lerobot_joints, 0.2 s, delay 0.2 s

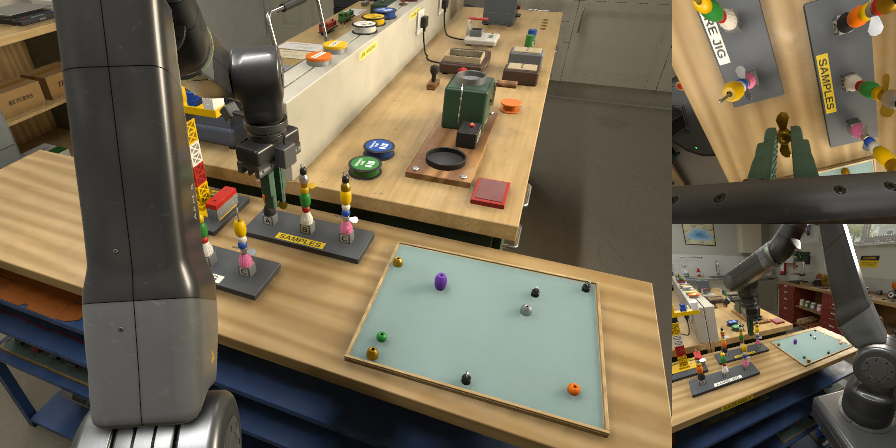R joints -40 35 82 0 63 -54, 491 277 169, 0 -1 -100, 100 7 0, 13. Torso joints 462. Base. Camera -19 -256 624, 64 50 -58, 60 -80 -3
{"j1.pos": -40.2, "j2.pos": 35.5, "j3.pos": 81.7, "j4.pos": -0.5, "j5.pos": 62.9, "j6.pos": -53.6, "grip.pos": 12, "t1.pos": 461.7, "forward.pos": 0.0, "left.pos": 0.0, "turn_left.pos": 0.0}

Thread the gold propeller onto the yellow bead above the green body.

{"j1.pos": -50.8, "j2.pos": 35.0, "j3.pos": 77.6, "j4.pos": -0.2, "j5.pos": 67.6, "j6.pos": -51.3, "grip.pos": 8, "t1.pos": 461.7, "forward.pos": 0.0, "left.pos": 0.0, "turn_left.pos": 0.0}
